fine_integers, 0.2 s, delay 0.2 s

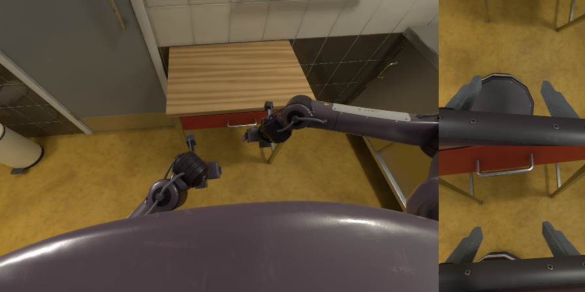R 472 -193 165, 41 4 -91, 0 -100 -5, 88. L 331 19 196, 28 -10 -96, 0 -99 10, 88. Base. Camera 118 -8 784, 47 -5 -88, -11 -99 0
47158,-19343,16492,-30278,190,-6538,8798,33112,1859,19605,30091,163,4255,8765,0,0,0

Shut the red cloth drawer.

done
